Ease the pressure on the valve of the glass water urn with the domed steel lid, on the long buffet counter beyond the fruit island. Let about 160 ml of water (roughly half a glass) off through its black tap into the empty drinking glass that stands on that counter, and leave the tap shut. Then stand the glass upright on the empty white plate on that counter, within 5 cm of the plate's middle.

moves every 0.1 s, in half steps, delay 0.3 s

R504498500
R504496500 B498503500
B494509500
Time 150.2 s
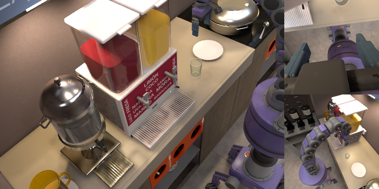C550 R548710525501600501564499577094e595639491

B488518500
B482528500
B477537500
B472544500
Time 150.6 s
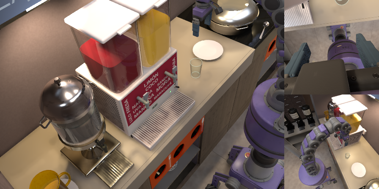C550 R549710523501600500564499577094e595639489

B469549500
B466553499
B464555499
B463555500
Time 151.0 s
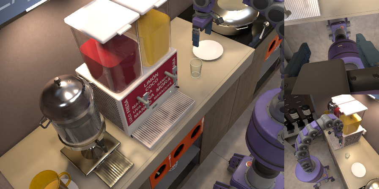C550 R546710506501600500564499577094e592639470

B464554500
B465552500
B468549500
B472544500
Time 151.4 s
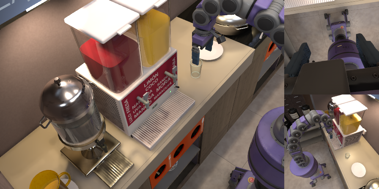C550 R543710477501600501564499577094e590639443

B476538500
B481530500
B486521500
B492511500
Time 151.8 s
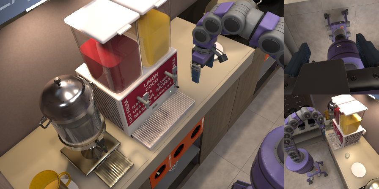C550 R539710449501600501564499577094e587639418

hold
hold
hold
hold
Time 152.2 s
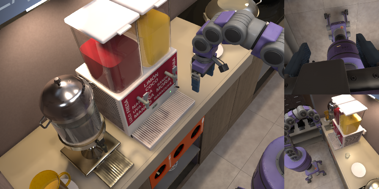C550 R538710440501600501564498577094e587639408

hold
hold
hold
hold
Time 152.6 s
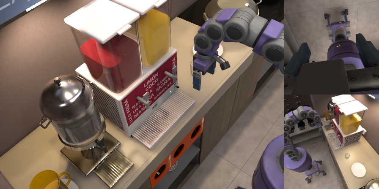C550 R540710442501600500564499577094e587639408

hold
hold
R508506509501500502500
R513516518505502504500
R518526531510504508500
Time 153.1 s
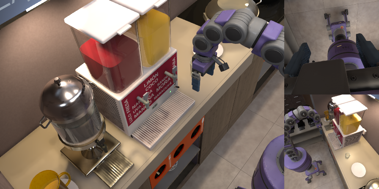C550 R539710441501600501564499577094e586639407

R524536544512504512500
R532552558513506513500
R537562569516508516500
R539564572519508517500
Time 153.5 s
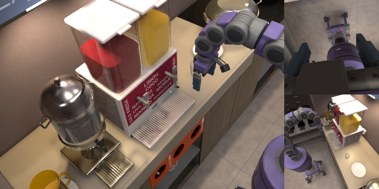C550 R540713444498600504565498576094e588639407

R540564574520508518500
R541568576520508518500
R541568576520508518500
R539566577520508518500
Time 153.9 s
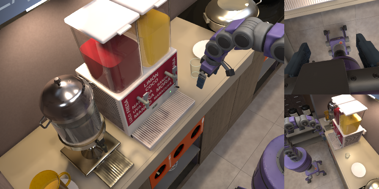C550 R547726458488598515569497573094e596643411

R541566576520508518500
R541568576520510518500
R541566576522510517500
R542568575522508517500
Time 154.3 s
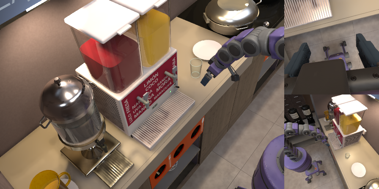C550 R554741475476593529573497569094e603649418

R541566576522508517500
R535568575520508518500
R525570573520506518500
R516574574522506517500
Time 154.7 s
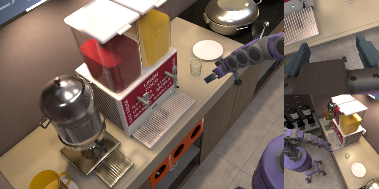C550 R562756491466584543577498564094e608659430

R507578570521506515500
R493576567521504515500
R484574559521504515500
R482564548519502512500
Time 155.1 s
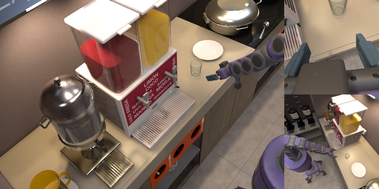C550 R566769505459573554579500561094e614675447

R480552537515500510500
R485534525511502507500
R489524513508502505500
R493510504
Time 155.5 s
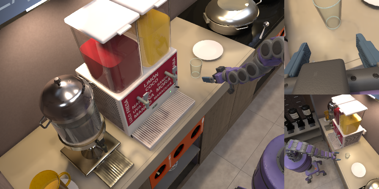C550 R563788520452559565581500559094e612695462

R497502499
hold
hold
hold
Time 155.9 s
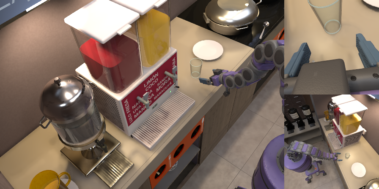C550 R561794525450553569581501558094e610704467

hold
R500494496
R499494494
hold
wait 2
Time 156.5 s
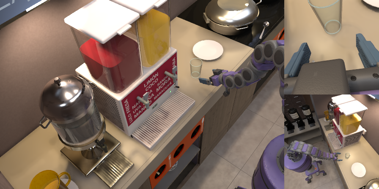C550 R560793524451553569581501558094e609704467

R495498508
R486498520
R477500535
R469502546
R465500554
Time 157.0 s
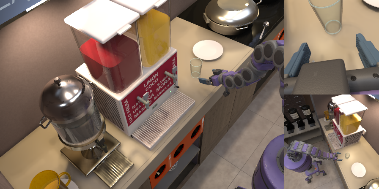C550 R560793524451553569581500558094e609704467

R462500553
R464498552
R467500546
R472498535
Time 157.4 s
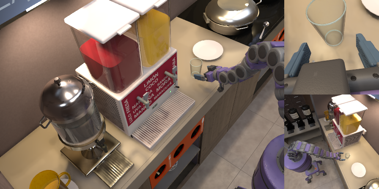C550 R555795533451553569581500558094e604707471

R480494526
R490494511
hold
hold
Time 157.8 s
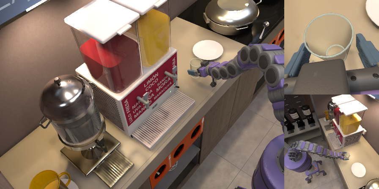C550 R546796545451553569581500558094e597711475

hold
R501498497500500500462
hold
hold
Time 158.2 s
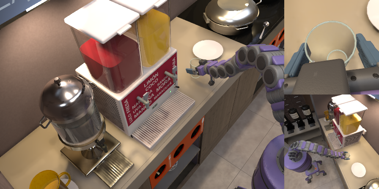C550 R545795547451553569581500558094e596712475

hold
hold
hold
R501494497
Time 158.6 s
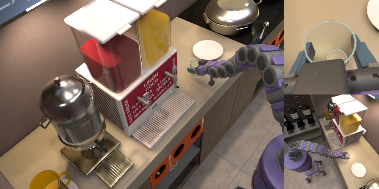C550 R545796547451553569581500558071e596712475

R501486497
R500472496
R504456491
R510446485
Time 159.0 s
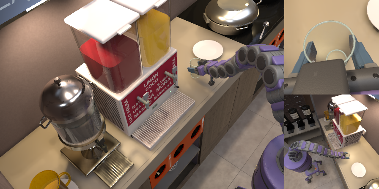C550 R545796547451553569581500558068e596712475

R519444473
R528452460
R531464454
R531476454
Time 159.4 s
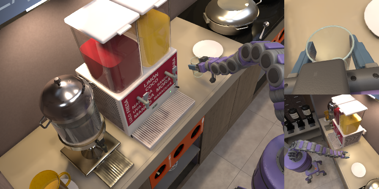C550 R546787545451553569581500558070e598706473

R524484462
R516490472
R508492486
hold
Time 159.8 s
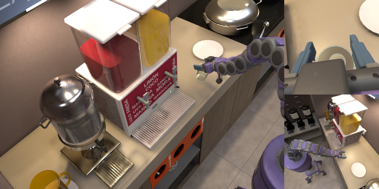C550 R553781536451553569581500558071e604697467

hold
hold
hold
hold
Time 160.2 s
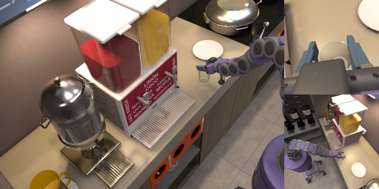C550 R554780534451553569581500558056e606695466

R501496497500500500538
hold
hold
hold
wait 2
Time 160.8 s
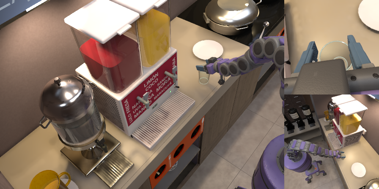C550 R554780534451553569581500558067e606695466

R501498497
R501506497
R501516497
R502528499
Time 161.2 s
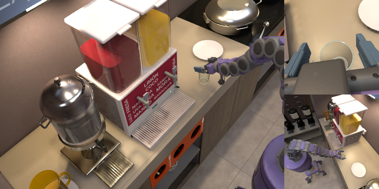C550 R554780534451553569581500558094e606695466

R502538499
R503544498
R503546498
R502536499
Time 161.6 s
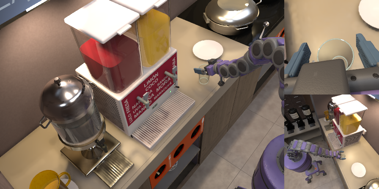C550 R554784534451553569581500558094e606698467

R502524499
R501510497
hold
hold
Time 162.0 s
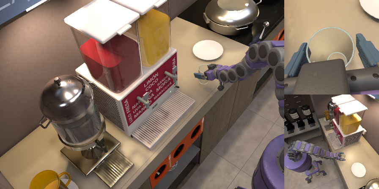C550 R555794535451553569581501558094e605706471

R500498496500500500462
hold
R501496497
hold
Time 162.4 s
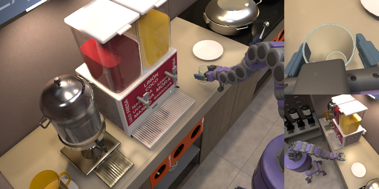C550 R555796535451553569581501558094e605708471

hold
hold
hold
R501488497
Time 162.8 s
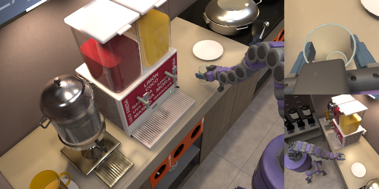C550 R555796535451553569581501558073e605708471

R501478497
R500460496
R501448495
R503442493
R506446490
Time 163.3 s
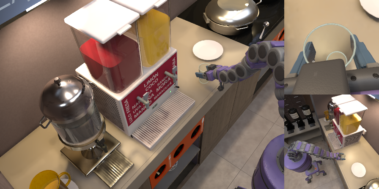C550 R555793535451554568581501558073e605706471

R506456487
R506470487
R504484491
hold
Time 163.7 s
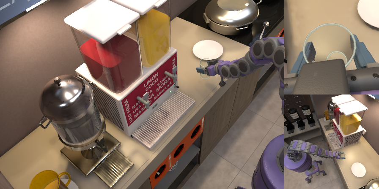C550 R556782534451553569581500558073e607697467

R501498497
hold
hold
hold
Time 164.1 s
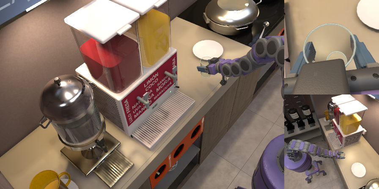C550 R556780533451553569581500558073e608694465

R495496487
R487496475500498500500
R477496458502494499500
R468496442502492499500
R456494431500492500500
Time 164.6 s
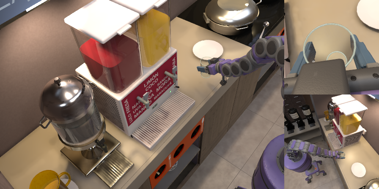C550 R556780532451553569581501558073e608694465

R446494421500490500500
R441496412500488500500
R438496411501488502500
R436496412501490502500
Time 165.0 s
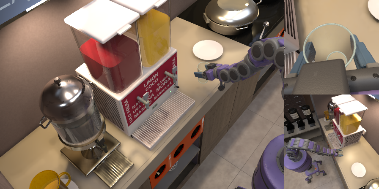C550 R549780521448553566579500562073e602692459

R434500413500490500500
R431498415502490499500
R430496418500490500500
R430494418500490500500
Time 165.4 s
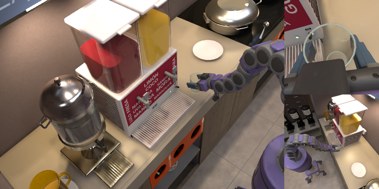C550 R536780502442553562574500568073e591690449

R430496418500490500500
R427496418500490500500
R429496419500490500500
R431496420500490500500
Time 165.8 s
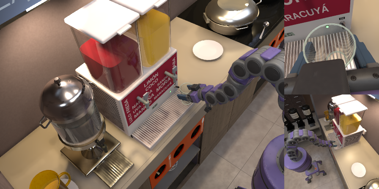C550 R523780487439553559569500572073e577689437

R431496420500490500500
R430496421501490502500
R430496421501490502500
R430496421498490501500
